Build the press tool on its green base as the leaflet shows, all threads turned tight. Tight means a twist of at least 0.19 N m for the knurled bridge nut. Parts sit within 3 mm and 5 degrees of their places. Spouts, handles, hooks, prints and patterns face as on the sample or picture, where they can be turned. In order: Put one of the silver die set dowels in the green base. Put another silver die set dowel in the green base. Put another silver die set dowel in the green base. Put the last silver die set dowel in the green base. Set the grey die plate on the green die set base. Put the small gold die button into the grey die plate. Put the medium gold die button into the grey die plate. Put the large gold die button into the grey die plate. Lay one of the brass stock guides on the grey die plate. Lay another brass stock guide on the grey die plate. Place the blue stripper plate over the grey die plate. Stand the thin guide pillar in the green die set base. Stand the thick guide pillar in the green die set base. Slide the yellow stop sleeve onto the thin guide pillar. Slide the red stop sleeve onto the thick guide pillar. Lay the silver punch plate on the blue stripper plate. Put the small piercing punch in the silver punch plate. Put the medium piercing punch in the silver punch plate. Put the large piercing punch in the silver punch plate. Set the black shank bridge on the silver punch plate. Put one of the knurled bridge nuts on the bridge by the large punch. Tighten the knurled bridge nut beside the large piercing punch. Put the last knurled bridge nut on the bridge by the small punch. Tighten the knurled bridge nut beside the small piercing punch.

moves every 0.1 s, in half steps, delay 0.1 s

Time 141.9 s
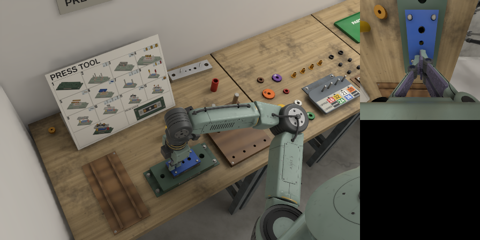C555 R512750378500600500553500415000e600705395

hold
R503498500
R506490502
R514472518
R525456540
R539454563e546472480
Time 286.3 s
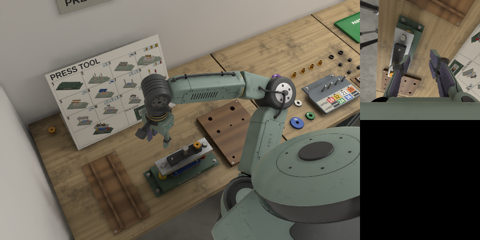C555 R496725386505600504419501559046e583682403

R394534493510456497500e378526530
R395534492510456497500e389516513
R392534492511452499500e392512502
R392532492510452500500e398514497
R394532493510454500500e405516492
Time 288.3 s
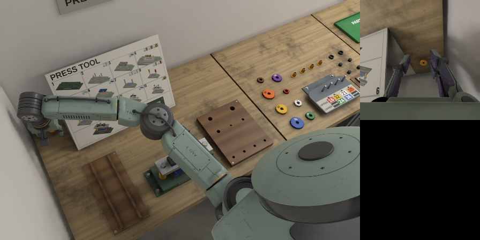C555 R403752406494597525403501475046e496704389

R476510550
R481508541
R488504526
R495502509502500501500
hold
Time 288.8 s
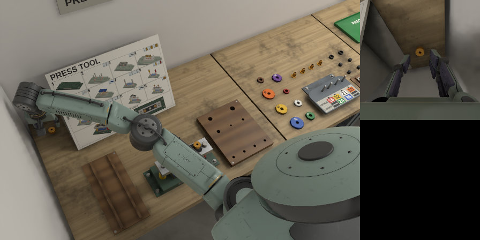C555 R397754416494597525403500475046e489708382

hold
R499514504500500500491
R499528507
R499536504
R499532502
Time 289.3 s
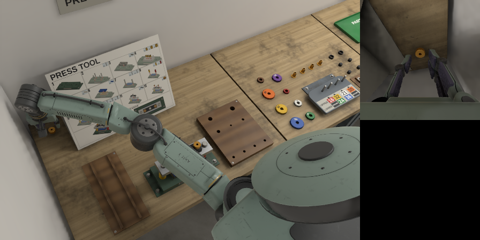C555 R397757416494597525403500475040e489710382

R500520500
R502508501
hold
hold
R498500499500500500463
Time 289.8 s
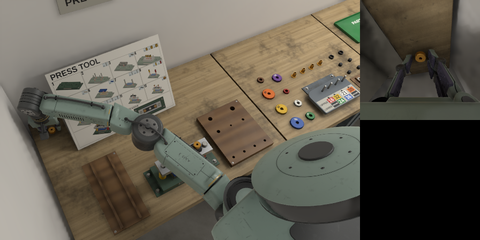C555 R398761417494597525403500475037e490712384

hold
hold
hold
hold
hold
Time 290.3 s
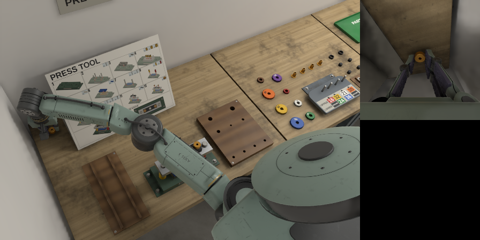C555 R397761417494597525403500475025e489712384

hold
hold
hold
hold
R500496500
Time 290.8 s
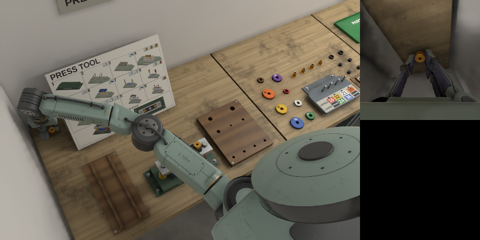C555 R397761417494597525403500475024e489712384

R501490498
R503472492e506478499
R508458483
R515456471
R521466460
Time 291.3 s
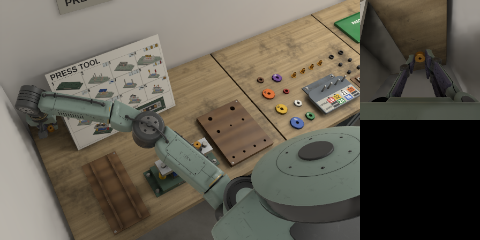C555 R398756415493597525403500475024e490709384

R528474454
R532480446
R540480432e538474527
R550476420e542466525
R564472421e552464528
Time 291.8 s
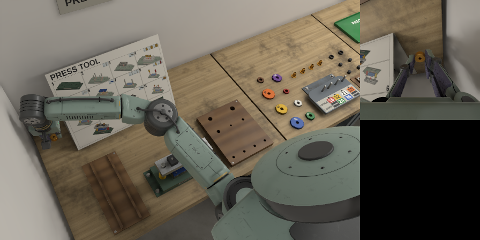C555 R407749399493596526403500475024e499702391

R576468428498500499500e555466530
R590466443498498499500e565468533
R596466458498494499500e573470534
R596466471498476499500e580476537
R593466478497458498500e586486539
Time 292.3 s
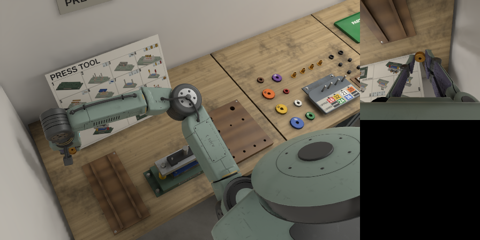C555 R427741384492596526404499472024e516693400

R588470485498446496500e587496537
R576474490500446497500e580506531
R569478493500444497500e574514529
R562478495498444499500e569518526
R559478495498446499500
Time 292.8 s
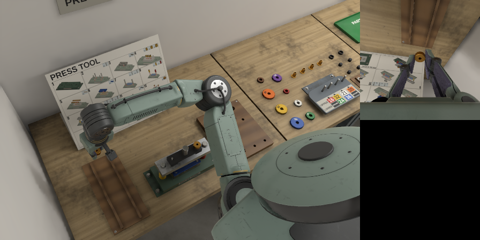C555 R450733380481596519429500430024e538692409

R559480495498444499500
R558480494498444499500
R556480496501444498500
R554482496501444498500e546532513
R554482496498444499500e554516506
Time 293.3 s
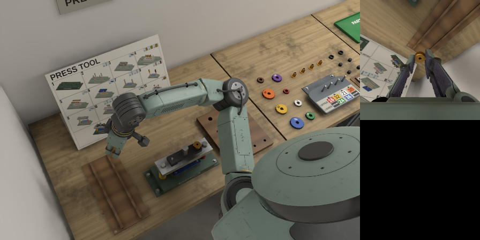C555 R466728379475596508472501404024e554700414

R556480496498444499500e557506501
R556480496500446500500e552514502
R556480496500446500500e552508498
R559480495498444499500e551506496
R563480493498444499500e555498492
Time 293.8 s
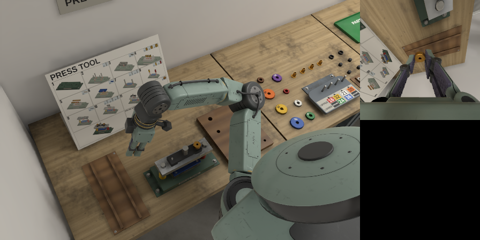C555 R481723377474596495522501402024e568704415

R565482495500446500500e562490485
R571482494501446498500e565488482
R578482494500446497500e566492480
R579492496498450499500e562508482
R578506497498456499500e566514480
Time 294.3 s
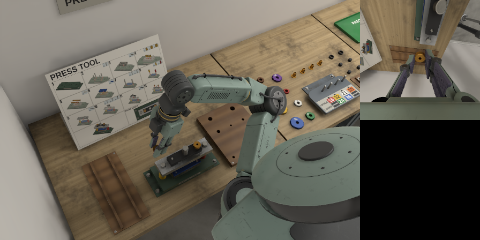C555 R500718376480597484566501425024e585703412

R556530500498474499500e551526486
R529550502498490499500e532536495
R509552505
R503538502501500498500
R502520501
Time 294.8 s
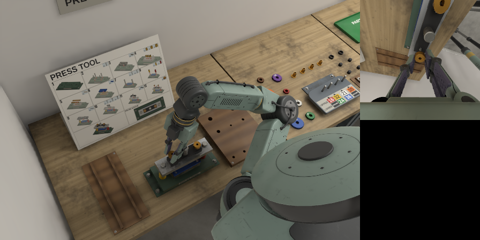C555 R510728376484597480577500437024e597710409

hold
hold
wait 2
R502500501
R502504501
R502508501
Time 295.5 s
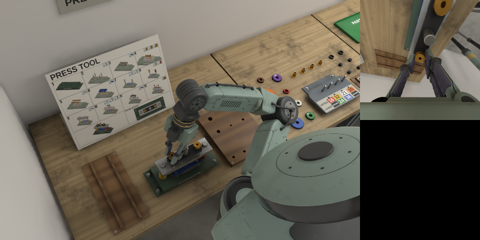C555 R510729376484597480577500436024e597712409

R500510500
R500512500
R500512500
R500500500
hold
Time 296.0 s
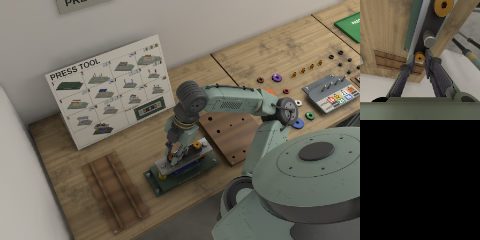C555 R510731376484597480577500436024e598713409

hold
hold
hold
hold
R500500500500500500515
hold
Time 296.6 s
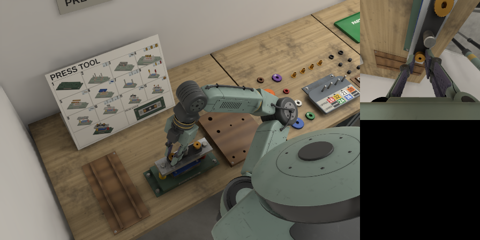C555 R510731376484597480577500436024e597713409

hold
hold
hold
hold
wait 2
R499498502512500491500e497450490
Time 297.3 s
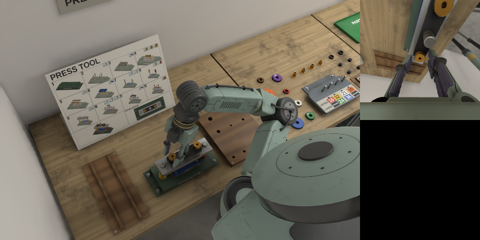C555 R510731376484597480577500436039e597713409

R499496502522500482500e493408482
R500496500527500478500
R500500500526500480500e470424487
R499502502517500488500
R500500500
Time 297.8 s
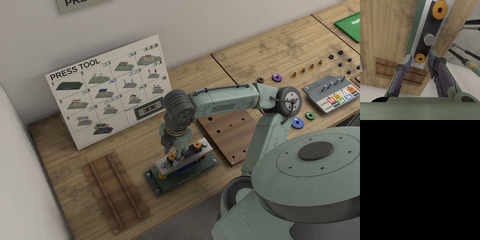C555 R510730376498600498577500436039e593696406

hold
R502500501500500500500
hold
R500502500498500499500
R500506500
hold
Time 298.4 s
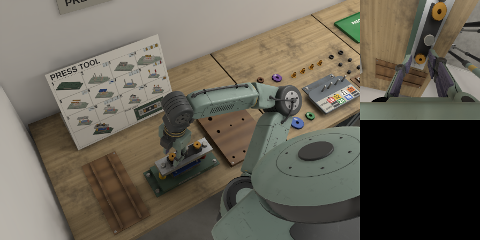C555 R510731376500600500577500436039e592694406

hold
hold
R500500500500500500481
hold
hold
hold
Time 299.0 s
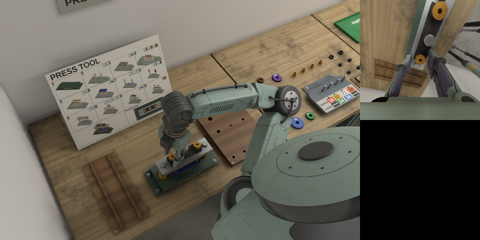C555 R510731376500600500577500436038e592694406

hold
hold
hold
R498500499500500500495
hold
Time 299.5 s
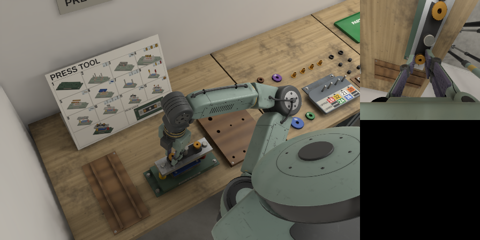C555 R510731376500600500577500437024e592694406

hold
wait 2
R500502500500516500500
R500504500500536500500
R498504499500566500500e519456469
R497504500498594499500e516462472
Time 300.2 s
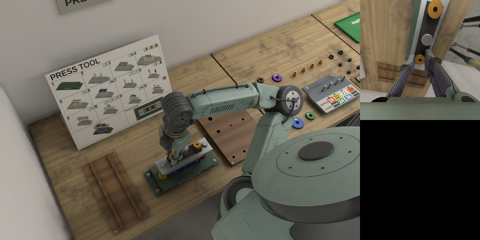C555 R510731376500600500572500431023e593692405

R497504500498610499500e505488491
R497504500500614500500e498504503
R497504500501610498500e499500502
R497504500501612498500e499502502
R497504500500614500500e502496497
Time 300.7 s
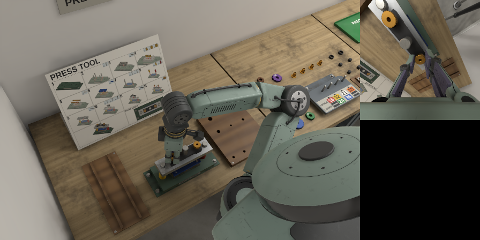C555 R510731376501600499483499401023e595688401

R499504502502612501500e504498498
R499504502502614501500e502504501
R499504502501614498500e500502500
R499504502501614498500e498498499
R499504502501614498500e498504503
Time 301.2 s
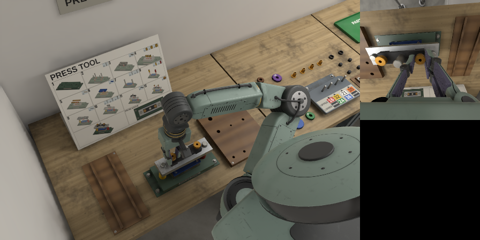C555 R510731376501600499407500463023e595687401

R499502502500612500500e499508504
R499502502500614500500e506490492
R499502502501610498500e509478485
R499502502503604500500e509476482
R500502503501568498500
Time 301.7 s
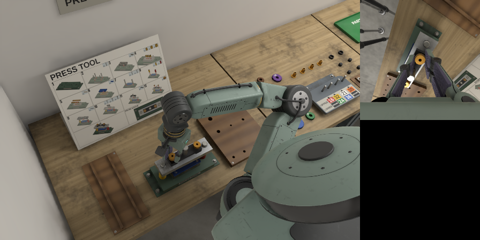C555 R510731376500600499415501552023e596685400

R502502501500528500500
hold
hold
R500502503500500500510
R500502503500500500506
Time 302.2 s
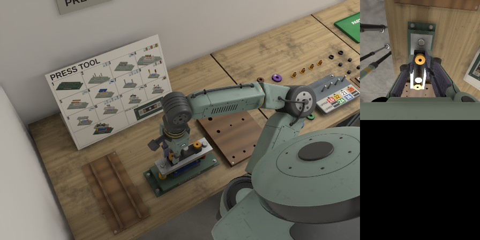C555 R510731376500600499442501582023e597683398

hold
hold
R500500500500492500500
R500500500500456500500
R500500500500416500500
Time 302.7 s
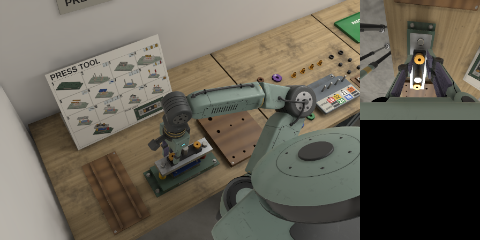C555 R510732376500600499441501581030e597684398

R498500499500394500500
R498502499500392500500e469556540
R501502498500392500500e481532521
R500500500500394500500e498508506
R500498500500390500500e499500502
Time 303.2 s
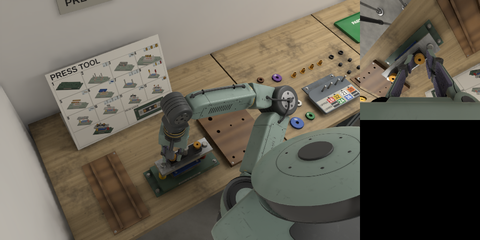C555 R510732376500600499401500515030e591697408

R500500500500392500500e501498498
R500500500500394500500e505494496
R500500500500392500500e501498498
R500500500499392502500e502496497
R500500500499392502500e500502500
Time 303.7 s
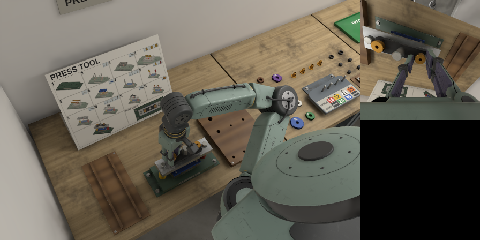C555 R510732376500600500441500420030e591697407

R500500500500390500500e496506505
R500500500500390500500e495504504
R500500500500392500500e501496498
R500500500500392500500e503498500
R500500500500392500500e502496497
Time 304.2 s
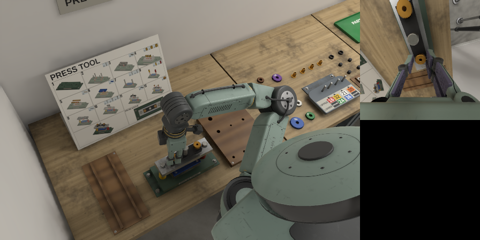C555 R510732376500600500535499406030e590697408

R500500500499390502500e497504500
R500500500499392502500e500502500
R500500500500390500500e499500502
R500502500500390500500e500498500
R500500500500392500500e499502502
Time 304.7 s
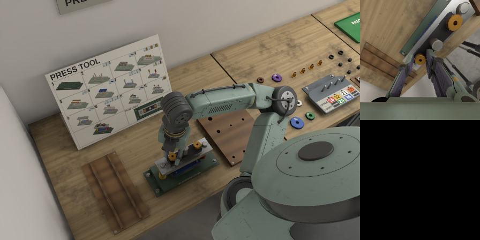C555 R510732376500600500597500477030e590697408

R500500500499392502500e501498498
R500500500499390502500e500502500
R500500500500394500500e500500500
R500500500500390500500e499502502
R500500500500390500500e500498500
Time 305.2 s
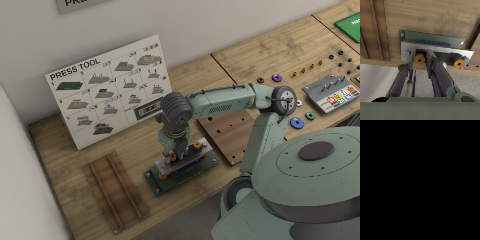C555 R510732376500600499573500569030e590698408

R500500500499400502500e490518510
R500500500499438502500
R500500500500476500500
hold
hold
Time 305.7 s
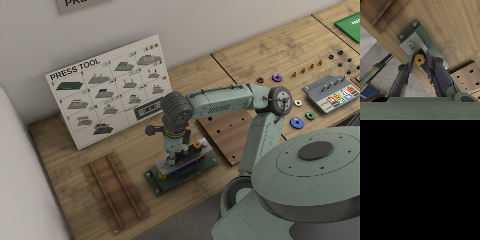C555 R510732376500600499512501599030e588701410

R500500500500502500490
hold
hold
hold
hold
